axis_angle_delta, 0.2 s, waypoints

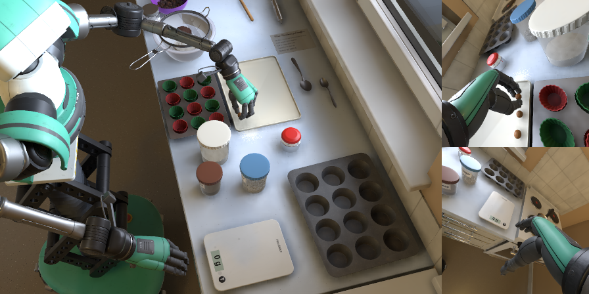R 298 -435 193, 0 0 -100, 100 0 0, 96, tips 15 -12 123, 21 106 124, 4 106 125, -13 107 122, -28 104 102. L 562 119 33, -1 -1 -100, -61 79 0, 10, tips 15 -33 124, 24 -59 125, 6 -57 125, -9 -40 62, -21 -39 56. Base. Camera 421 -931 1338, 4 58 -82, 99 -10 -2

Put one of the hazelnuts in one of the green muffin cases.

right position: 0.0 0.0 0.0
left position: -2.3 -0.3 2.5; rotation: 0.00 0.00 1.00 2.5; gripper: 0.0; thumb: 0.0 -0.4 -0.1; index: -0.1 0.3 -0.1; middle: 0.0 0.0 0.0; ring: 0.0 0.0 0.1; little: 0.0 0.0 0.0
base: 0.0 0.0 0.0
